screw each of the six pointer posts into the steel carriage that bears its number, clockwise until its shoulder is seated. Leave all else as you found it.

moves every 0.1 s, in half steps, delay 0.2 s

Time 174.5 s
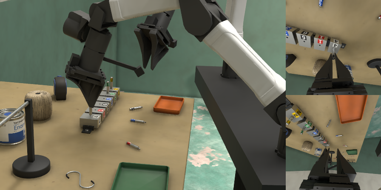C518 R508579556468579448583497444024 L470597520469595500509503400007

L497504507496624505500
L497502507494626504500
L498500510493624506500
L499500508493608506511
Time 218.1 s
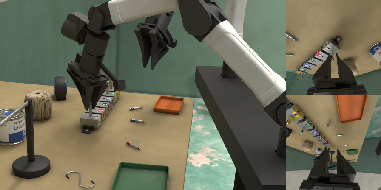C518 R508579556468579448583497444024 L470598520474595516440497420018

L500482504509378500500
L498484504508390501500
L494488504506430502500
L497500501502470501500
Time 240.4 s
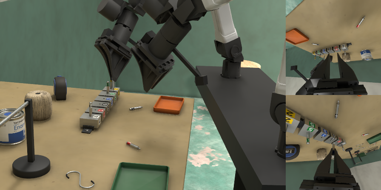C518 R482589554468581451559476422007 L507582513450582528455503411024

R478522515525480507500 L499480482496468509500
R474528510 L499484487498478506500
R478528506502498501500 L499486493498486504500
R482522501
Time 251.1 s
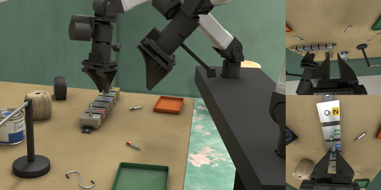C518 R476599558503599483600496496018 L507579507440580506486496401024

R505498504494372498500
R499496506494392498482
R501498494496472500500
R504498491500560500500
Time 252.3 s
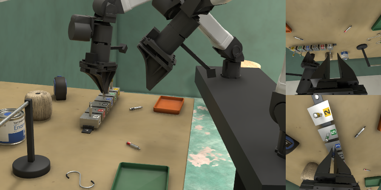C518 R476599559492599489571497429007 L507579507440580506486496401024

R493494506506628502500
R495494507506630502500
R497494507507630503500
R496494509508630501500
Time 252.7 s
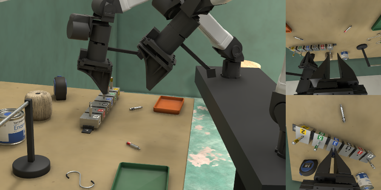C518 R476599559488599504481501402007 L507579507440580506486496401024

R496494509508628501500
R499494508508628501500
R501494503506628501500
R503494499504610500511
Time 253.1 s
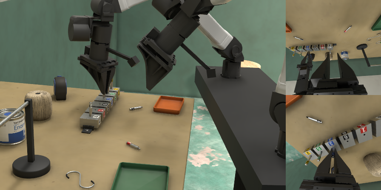C518 R476599559495599515418504443007 L507579507440580506485496401024

R498494504502532501500
R492496509499442502500
R496496498495386502500
R500494491493372501500
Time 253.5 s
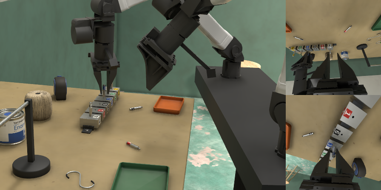C518 R476599559499599517406505465018 L507579507440580506485496401024

R498494495493372501500
R500494496493370501500
R499494493493372501500
R500496491493370501500
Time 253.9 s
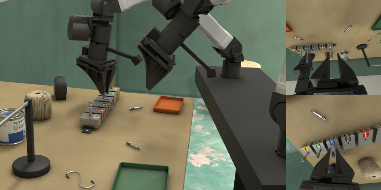C518 R476599559488599506467502406018 L507579507440580506485496401024

R499496493495372502500
R496496494492372503500
R498498495493372501500
R502498494494372499500
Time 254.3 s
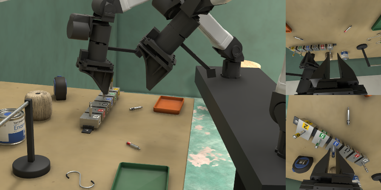C518 R477599558490599492552498414018 L507579507440580506485496401024

R506498496494372499500
R504496495492372499500
R504496495492374499500
R503494497494372499500
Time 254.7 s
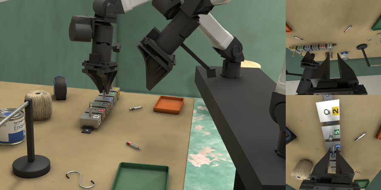C518 R477600558502599484599495485018 L507579507440580506485496401024

R497492501493374501500
R495492507496384500500
R497492503496422500500
R496492500497468501500
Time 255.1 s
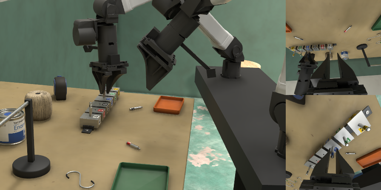C518 R477600560517598490571495570018 L507579507440580506486496401024

hold
hold
R495494496501548503482
R496494489501596503500
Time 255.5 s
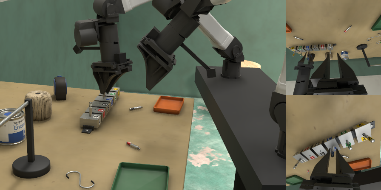C518 R477599559518598490566495575018 L507579507440580506485496401024

R496494500505626504500
R492496508506628502500
R495496507506628502500
R496496505506628502500
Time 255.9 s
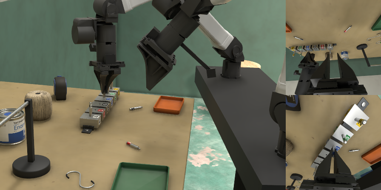C518 R476599559504598483600496499007 L507579507440580506486496401024

R496496505506628502500
R496494505506628502500
R496494505506630502500
R496494505506628502500
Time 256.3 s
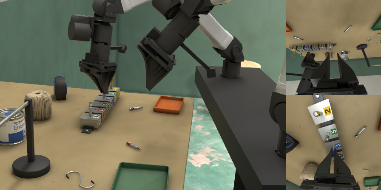C518 R476599559492599488571497430007 L507579507440580506485496401024

R498494506506628502500
R499494506506628501500
R501494507506630501500
R501494507506630501500
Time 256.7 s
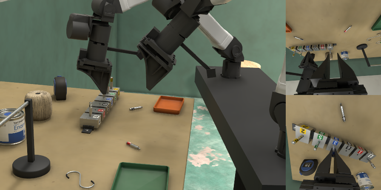C518 R476599559487599502492501400007 L507579507440580506485496401024

R501494507506626501500
R501496507506626501500
R504496500506626501500
R506496496504612500511
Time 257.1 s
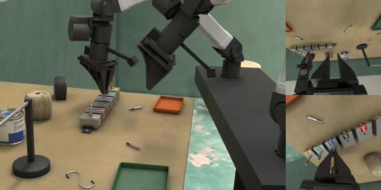C518 R476599559494599514418504442007 L507579507440580506485496401024

R498496504502530501500
R493496506499440502500
R497496497495386502500
R498496488493370501500
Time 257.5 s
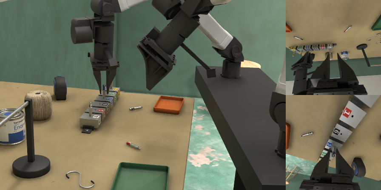C518 R476599559498599517406504466018 L507578507440580506485496401024

R499496493493372501500
R501496494493372501500
R499496493495374502500
R501498494495372502500
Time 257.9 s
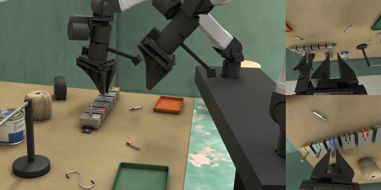C518 R476599558488599505468501405018 L507578507440580506485496401024

R501496494495372502500
R501498494493372501500
R504498495494374499500
R505496498494372498500
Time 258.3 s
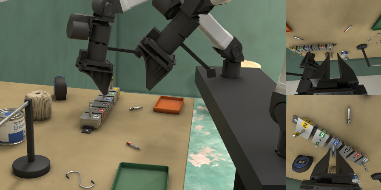C518 R476599558489599491552498415018 L507578507440580506485496401024

R505496498494374498500
R503496497494374499500
R500496496491372500500
R500496496491372500500
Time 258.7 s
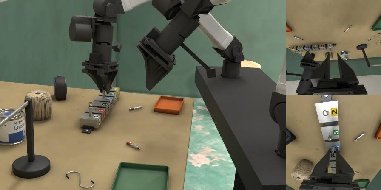C518 R477599558504599484600495495018 L507578507440580506485496401024

R499496502494372499500
R497496507496390500482
R500496496497468501500
R502496490499560502500
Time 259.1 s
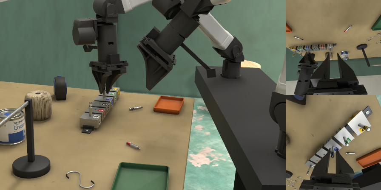C518 R476599559515598488574496567007 L507578507440580506485496401024

R498496499504616502500
R493496506506628502500
R495496502506628502500
R493494501506628502500
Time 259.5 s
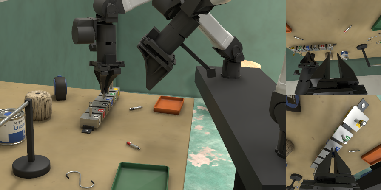C518 R476599559504599484600496499007 L507578507440580506485496401024

R493494501505630504500
R494494499505630504500
R493494501505630504500
R493494501505628504500
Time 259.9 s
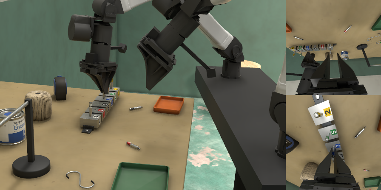C518 R476599559493599489571497430007 L507578507440580506485496401024

R494494504505628504500
R496494505506628502500
R498494506507626503500
R497494507507628503500
